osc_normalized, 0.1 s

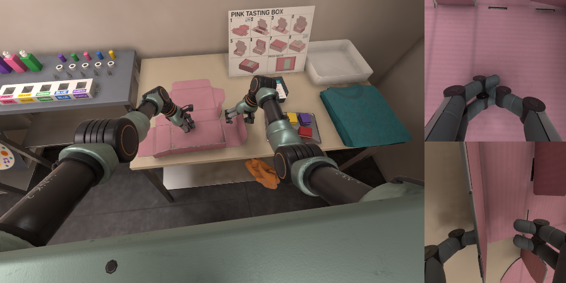R 606 -182 32, 8 29 -95, -2 96 29, 38, tips 0 -24 128, 12 31 130, -12 31 131. L 610 24 15, 2 -44 -90, -100 0 -2, 0, tips 0 -4 140, 12 -2 144, -12 5 137. Base. Camera 114 -10 748, 49 -6 -87, -13 -99 0

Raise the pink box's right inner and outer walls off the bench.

[-0.004, 0.023, -0.040, 0.000, 0.000, 0.000, 0.31, 0.000, -0.010, 0.001, 0.000, 0.000, 0.000, 0.000, 0.000, 0.000, 0.000, 0.000, 0.000, 0.000, 0.000, 0.000, 0.99, 0.000, 0.000, 0.000, 0.000, 0.000, 0.000, 0.000, 0.000, 0.000, 0.000, 0.000, 0.000]
